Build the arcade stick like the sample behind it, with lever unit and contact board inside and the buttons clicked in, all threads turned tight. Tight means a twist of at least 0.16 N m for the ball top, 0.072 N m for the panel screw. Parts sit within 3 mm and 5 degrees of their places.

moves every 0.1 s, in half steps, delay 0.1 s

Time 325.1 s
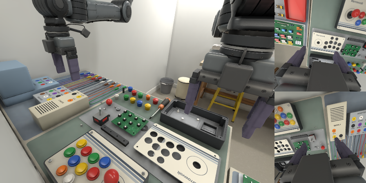C529 R442545356500600500421500561094e483487437 L545542297500600500420500561094e587496377

hold
R504498518
R510494544498500501500
R517494574497500504500
R521490596495500504500
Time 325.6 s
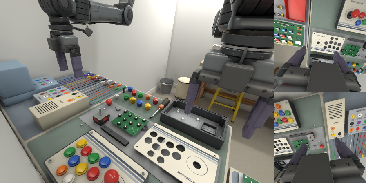C529 R444543363499600499421500561094e485490442 L545542297500600500420500561094e587496377

R524488608495500503500
R524488612495500503500
R524488612495500504500
R524488612497500504500
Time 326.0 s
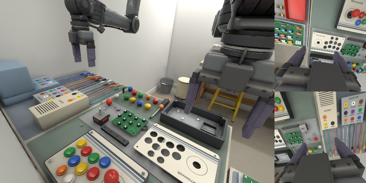C529 R449541386496600494421500561094e494501464 L545542297500600500420500561094e587496377

R524486612497500504500e566512588
R524486612495500504500e574504587
R524488612495500504500e572496588
R523488611497500504500e575486584
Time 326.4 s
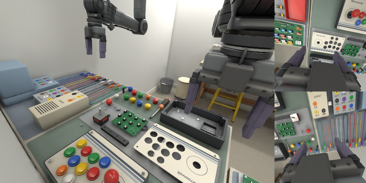C529 R454538411493599491420500561094e508504485 L545542297500600500420500561094e587496376

R522488609496500502500e585476573
R523488606495500503500e598468558
R522490594495500504500e593468538
R516492572e573470523
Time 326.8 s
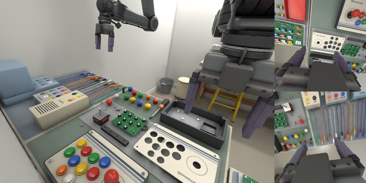C529 R459535435491599487420501560094e528499500 L545542297500600500420500561094e587496377

R509494542e538480515
R501498517
hold
R499500498
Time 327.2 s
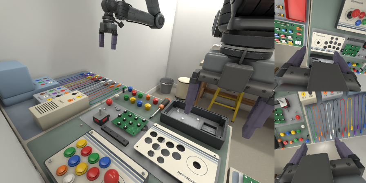C529 R461534443490599486420500560094e539494503 L545542297500600500420500561094e587496377

hold
hold
hold
Re492500515
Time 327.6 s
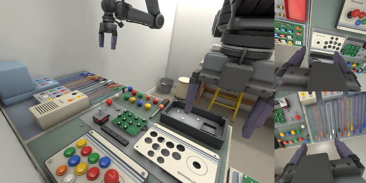C529 R461534443490599487420500561094e538495504 L545542297500600500420500561094e587496377

Re483502526
Re482502524
hold
hold
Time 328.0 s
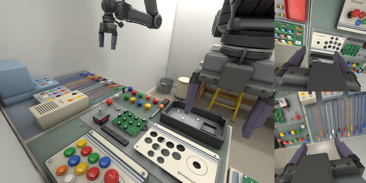C529 R461534443490599487420500561094e535495507 L545542297500600500420500561094e587496377

hold
B505494500
B513483500
B521473500
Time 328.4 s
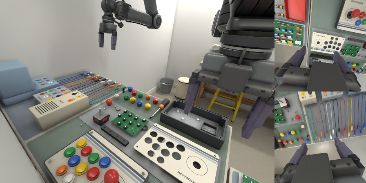C529 R459534443490599487420500561094e534495508 L544542297500600500420500561094e586496376

B524469500
B521473501
B512485501
hold
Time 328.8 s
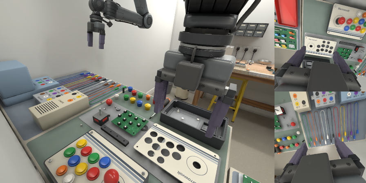C529 R443534442489599487420500560094e518495507 L527542297500600500420500560094e571496376

hold
hold
hold
hold
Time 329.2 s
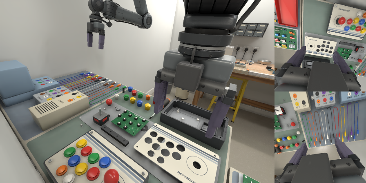C529 R443534442490599487420500560094e517495507 L528542296500600500420500560094e570496376

hold
R500502500 L500502500
R500512500e500512500 L500512500e500512500
R500528500e500528500 L500528500e500528500
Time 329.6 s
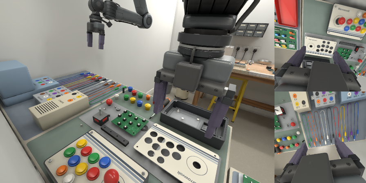C529 R443534442490599487420500560094e517495507 L528543296500600500420500560094e570496376

R500540500e500538500 L501542502e500540500
R500546500e502540499 L500546500e500542500
R500544500e502540499 L500544500e500542500
R500534500e498540501 L500532500e500540500
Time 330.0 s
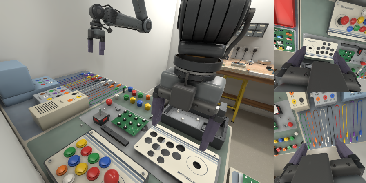C529 R443544442490599487420500560094e517502507 L528552297500600500420500560094e570503376

R500518500e496528502 L500516500e500528500
hold
L499500498
hold
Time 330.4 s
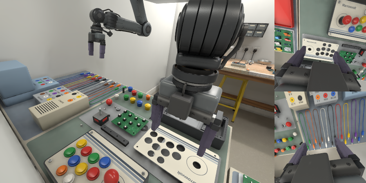C529 R443547442490599487420500560094e517508507 L528555297500600500420500560094e570509376

hold
hold
R500500500
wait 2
Le491500504
hold
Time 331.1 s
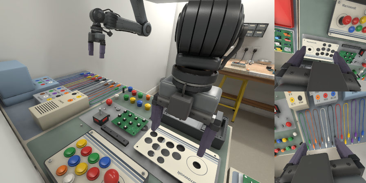C529 R443547442490599487420500560094e517508507 L528555296500600500420500561094e570509376

Le489498501
L500500500500500500478
L488504512
L469510532500498500500e490504516
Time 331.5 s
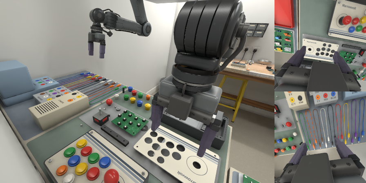C529 R443547442490599487420500560094e517508507 L528555297500600500420500560094e568509377

L446516554
L431520570500498500500
L424524578500496500500
L421524581
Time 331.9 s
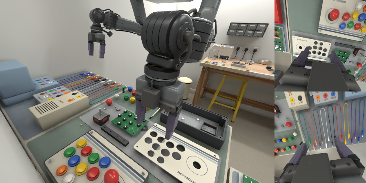C529 R443547442490599487420500560094e517508507 L515559309500600500419501559072e566510382

L418524580501498502500
L418524580501496502500
L420524580
L422524579500498500500
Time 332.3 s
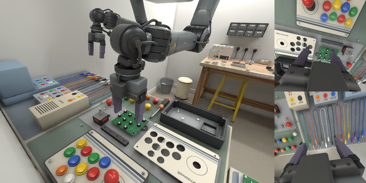C529 R443547442490599487420500560094e517508507 L497565327500600499418500557072e564512388

L421524581500496500500
L420522580
L420522580501498502500
L420524580501496502500
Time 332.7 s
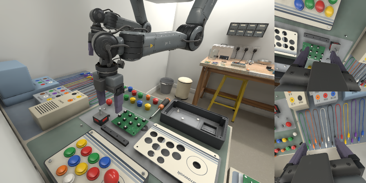C529 R443547442490599487420500560094e517508507 L480570345500600499416501555072e559510390

L436526566
L455526545
L476520524
L493510508
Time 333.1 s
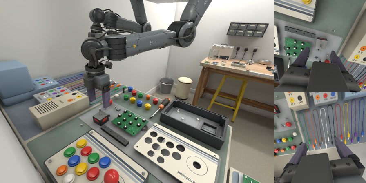C529 R443547442490599487420500560094e517508507 L467576357500600500416500554072e551508392

hold
L502500499
hold
L500502500502484499500
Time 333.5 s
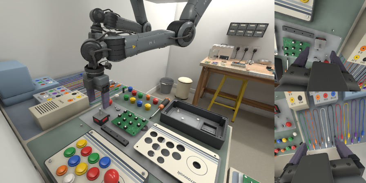C529 R443547442490599487420500560094e517508507 L467576358500600500416500554072e550507392

L500508500502462499500e496496497
L498514501500440500500e497496495
L502518499500420500500e498498496
L500520500500410500500e497500499
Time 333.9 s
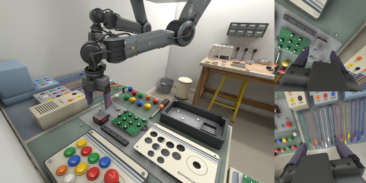C529 R443547442490599487420500560094e517508507 L467578358500600500402500521072e549507391

L499520498500408500500e496498497
L499518498500406500500e496498497
L502520499500406500500e496496497
L500526500500412500500e495496498
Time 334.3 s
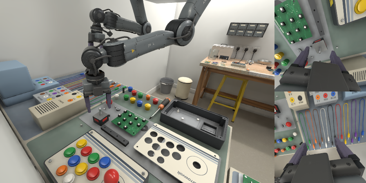C529 R443547442490599487420500560094e517508507 L467583358500600500412500453072e548506391

L500536500500420500500e490494494
L500544500500444500500e487490491
L500548500500474500460
L500536500498494501460
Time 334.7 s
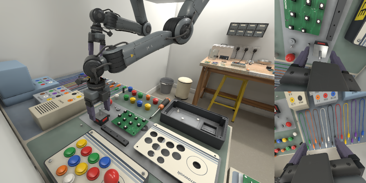C529 R443547442490599487420500560094e517508507 L467591358500600501446501416072e546505389

L500516500498500501460
hold
L500500500500500500460
L500500500500502500460
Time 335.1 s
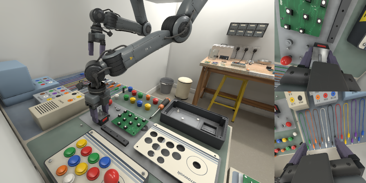C529 R443547442490599487420500560094e517508507 L467595358500600500447500415050e544503389

L500500500500502500490
L500500500500500500490
L500500500500500500490
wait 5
Le502496486
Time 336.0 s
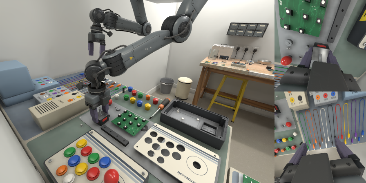C529 R443547442490599487420500560094e517508507 L467595358500600500446500416049e544503389

Le501494475
Le500490471
Le495488471
Le491484471
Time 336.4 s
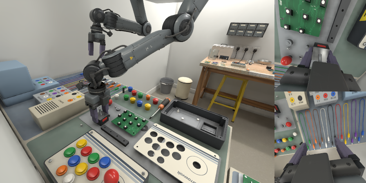C529 R443547442490599487420500560094e517508507 L467595358500600500446500416049e544502384

Le488482470
L500498500e485478472
L503478501e500492480
L504450500502502499500e522510490
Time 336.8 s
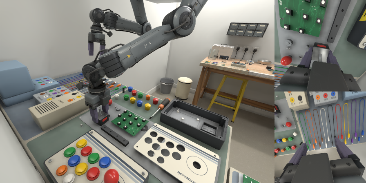C529 R443547442490599487420500560094e517508507 L467595358500600500446500416049e542498378

L531438496502524499500e549526492
L567442493500554500500e573534490
L600462488500576500500
L613482487502586499500
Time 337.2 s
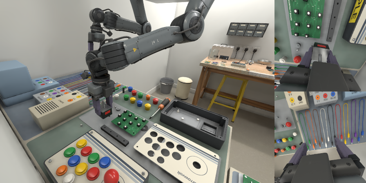C529 R443547442490599487420500560094e517508507 L474583357500600500430499428049e552503376

L618492487501590497500
L618496487499592498500e592506466
L613496487500590500500e602484434
L611496487502588499500e605462418
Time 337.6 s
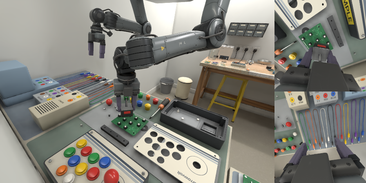C529 R443547442490599487420500560094e517508507 L499580355500600499401499487049e572507371

L611496487502588499500e606444415
L614496488502590499500e607428417
L618496489502592499500e604418425
L618494489502592499500e603424451
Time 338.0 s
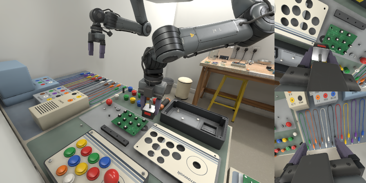C529 R443547442490599487420500560094e517508507 L524579352500600500414500551049e596496353

L617494491502592499500e603434476
L617496491500592500500e603440494
L617494489501590502500e601436503
L616492488501590502500
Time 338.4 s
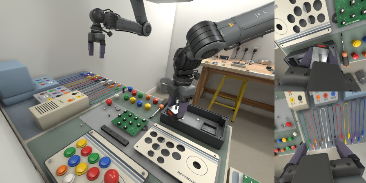C529 R443547442490599487420500560094e517508507 L550578350500600500467500595049e619481347

L616494488500592500500
L616496488500592500500
L599502489500578500500
L572512493500558500500
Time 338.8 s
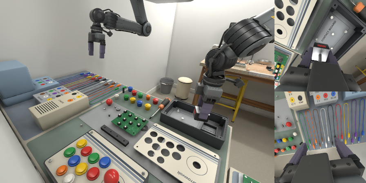C529 R443547442490599487420500560094e517508507 L575577348500600500535500594049e637464349

L540516496500534500500
L514508498500514500500
hold
hold
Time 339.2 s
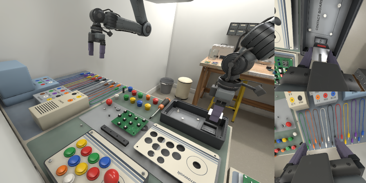C529 R443547442490599487420500560094e517508507 L586579346500600500561500580049e642459350

L500526500
L498550501
L496552502
L497542499
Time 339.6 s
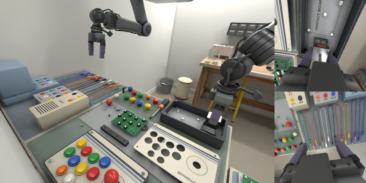C529 R443547442490599487420500560094e517508507 L586585346500600501561499580049e640463350

L501532497
L501526502
L500516500
hold
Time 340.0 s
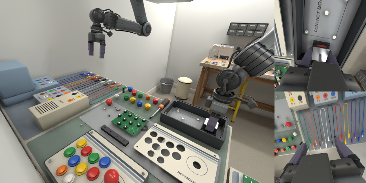C529 R443547442490599487420500560094e517508507 L586593346500600501560499580050e638468351

hold
hold
L500500500500500500513
hold
hold
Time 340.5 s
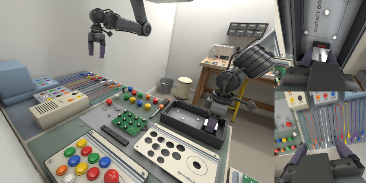C529 R443547442490599487420500560094e517508507 L586594346500600500560499580049e637469351

hold
L500494500
L496468500500498500500
L485444501500492500494
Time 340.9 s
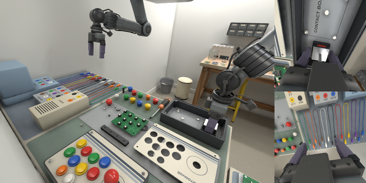C529 R443547442490599487420500560094e517508507 L586592347500600501560499580062e638468351

L446448503500472500500
L406464507500452500500
L380484512500442500500e435558484
L375500512500438500500
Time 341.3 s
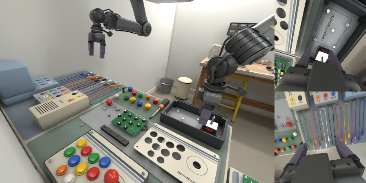C529 R443547442490599487420500560094e517508507 L571582348500600500538500593056e635468349

L374506510500436500500
L374506510500436500500
L374504510500436500500
L377504511500436500500
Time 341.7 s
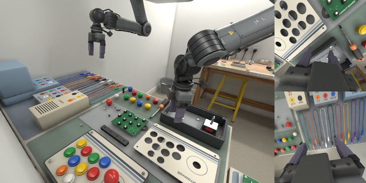C529 R443547442490599487420500560094e517508507 L544583350500600500490500600056e616484348

L377504511499436498500
L376506510499436498500
L376506510500436500500
L383506511500438500500
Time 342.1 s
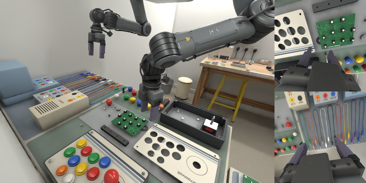C529 R443547442490599487420500560094e517508508 L516585352500600500445500583056e591495352

L407510509500452500500
L435514506498468501500
L470512503498482501500
L491504500
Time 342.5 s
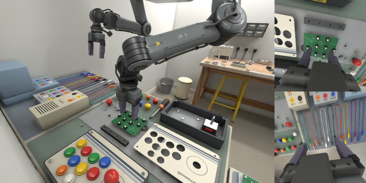C529 R443547442490599487420500560094e517508508 L498587354500600500421500561056e571499358

hold
hold
L500520500
L500540500
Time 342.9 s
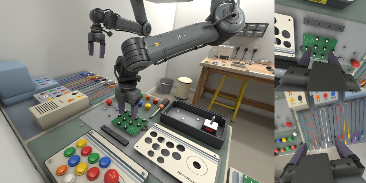C529 R443547442490599487420500560094e517508507 L497588353500600500420500560056e570499358

L501540502
L500532500
L499518498
L500506500
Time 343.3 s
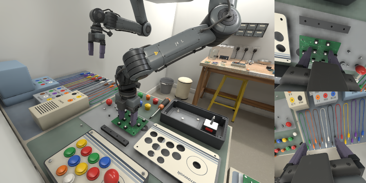C529 R443547442490599487420500560094e517508507 L498596353500600500420500560056e568500360

hold
L500500500500500500493
hold
hold
L500500500500500500493
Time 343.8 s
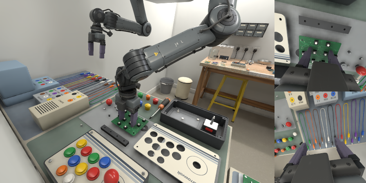C529 R443547442490599487420500560094e517508507 L497596353500600500420500560053e568500360

L500500500500500500493
hold
hold
L500500500500500500493
L500500500500500500504
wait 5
L504466500e509492487
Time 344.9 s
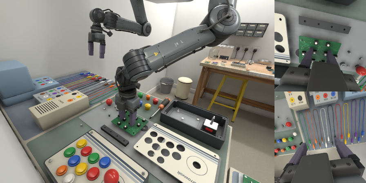C529 R443547442490599487420500560094e517508507 L497596353500600500420500560047e568500360

L514436502
L554438501
L595458509
L622478511
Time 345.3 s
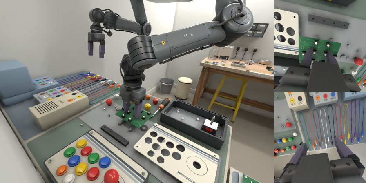C529 R443547442490599486420500560094e517508507 L505585354500600500420500560047e575499357

L629492510
L628498513
L628500513
L627500511
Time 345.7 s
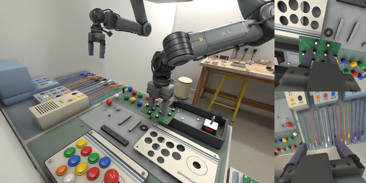C529 R443547442490599487420500560094e517508507 L533583357500600500420500560047e602497357

L622500511
L597504509
L569508505
L535506504
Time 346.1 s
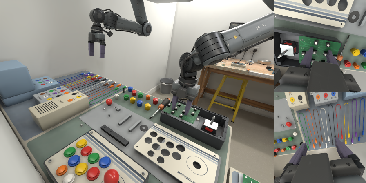C529 R444547442490599486420500560094e517508507 L557583359500600500420500560047e626488358

L510502502
hold
hold
hold
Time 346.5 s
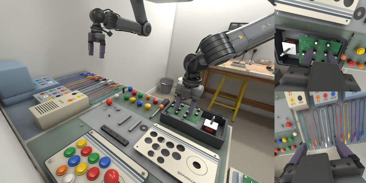C529 R443547442490599487420500560094e517508507 L559584360500600500420500560047e629485359

L500526500e495504498
L500548500
L500546500
L503534501
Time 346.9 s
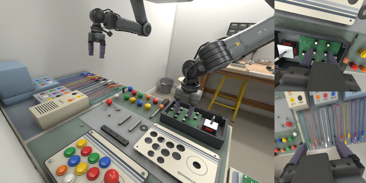C529 R443547442490599487420500560094e517508507 L559591359500600500420500560047e628487359

L503524501
L500518500
L500510500
hold
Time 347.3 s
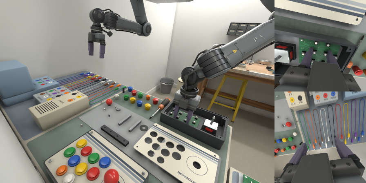C529 R443547442490599487420500560094e517508507 L559596360500600500420500560047e627489360

hold
L500502500500500500510
L500502500500500500509
hold
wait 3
